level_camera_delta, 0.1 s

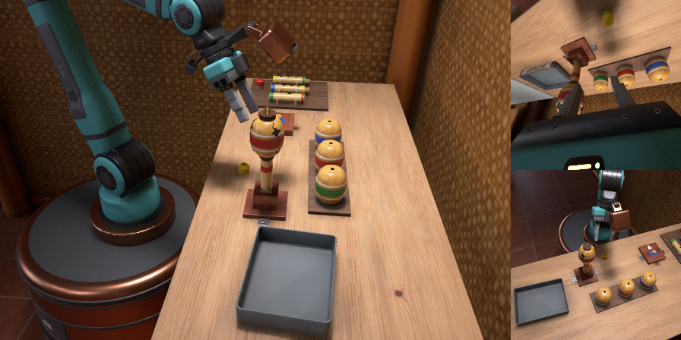R -17 435 856, 44 85 -28, 32 14 94, 53. Camera 616, 0 56 83, 100 0 0

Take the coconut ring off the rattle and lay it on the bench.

R504467476498515483500
